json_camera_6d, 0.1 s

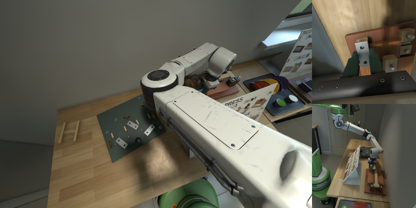R 274 -80 629, 0 46 89, -31 -85 43, 27. Base. Head -17 63. Camera 619, 0 -45 -89
{"arm": {"position": [0.274, -0.080, 0.629], "rotation": [-0.952, 0.271, -0.139, -0.305, -0.847, 0.435], "gripper": 0.027}, "base": [0.000, 0.000, 0.000], "head": [-0.299, 1.100]}

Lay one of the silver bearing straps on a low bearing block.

{"arm": {"position": [0.275, -0.079, 0.630], "rotation": [-0.952, 0.271, -0.139, -0.305, -0.847, 0.434], "gripper": 0.017}, "base": [0.000, 0.000, 0.000], "head": [-0.298, 1.100]}
